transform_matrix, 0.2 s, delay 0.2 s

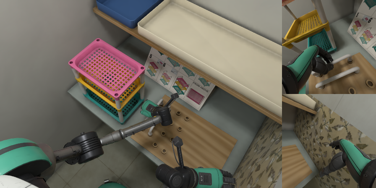R 421 -167 322, 30 -18 -94, 56 -76 33, 96, tips 15 -12 123, 21 106 124, 4 106 125, -13 107 122, -28 104 102. L 559 212 106, 30 2 -95, 10 -99 1, 7, tips 15 -33 124, 23 -54 125, 6 -55 126, -10 -42 57, -22 -41 51. Camera 170 -72 1094, 36 34 -87, 68 -73 0
right matrix: 0.771 0.562 0.299 0.421 0.625 -0.759 -0.185 -0.167 0.123 0.329 -0.936 0.322; gripper: 0.096; thumb: 0.015 -0.012 0.123; index: 0.021 0.106 0.124; middle: 0.004 0.106 0.125; ring: -0.013 0.107 0.122; little: -0.028 0.104 0.102
left matrix: 0.950 0.100 0.296 0.559 0.098 -0.995 0.023 0.212 0.297 0.007 -0.955 0.106; gripper: 0.007; thumb: 0.015 -0.033 0.124; index: 0.023 -0.054 0.125; middle: 0.006 -0.055 0.126; ring: -0.010 -0.042 0.057; little: -0.022 -0.041 0.051

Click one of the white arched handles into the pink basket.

right matrix: 0.772 0.560 0.300 0.424 0.624 -0.759 -0.186 -0.171 0.124 0.330 -0.936 0.322
left matrix: 0.957 0.020 0.290 0.564 0.014 -1.000 0.025 0.203 0.291 -0.020 -0.957 0.168; gripper: 0.000; thumb: 0.017 -0.052 0.118; index: 0.021 -0.044 0.122; middle: 0.005 -0.045 0.121; ring: -0.011 -0.042 0.056; little: -0.021 -0.041 0.051
